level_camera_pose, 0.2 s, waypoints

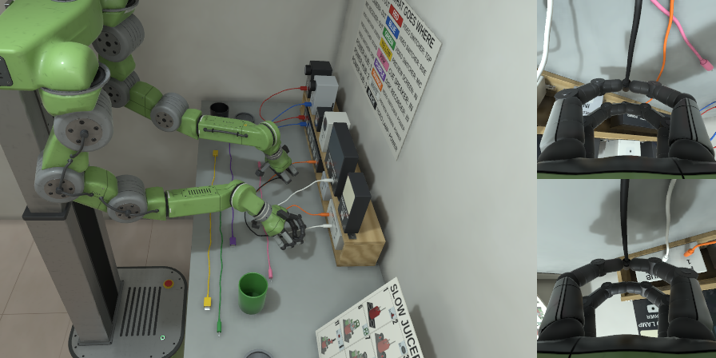R 188 1005 828, 78 62 -6, 20 -17 97, 6, tips 19 -10 130, 18 12 131, -18 5 131, -18 -5 131. L 150 992 1104, 37 88 29, -62 0 79, 6, tips 18 10 130, 18 -12 131, -18 -5 131, -18 5 131. Base. Camera 1070, 6 68 73, 100 -9 0
R547751457578562494520483597006t500500500i500500500m500500500r500500500 L537748526537588529438500579006t500500500i500500500m500500500r500500500 B500500500

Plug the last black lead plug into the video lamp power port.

R555753460579560509504481598000t500511492i502482487m500480485r500520486 L537748526537588529438500579000t500488492i500520487m500521485r500479485
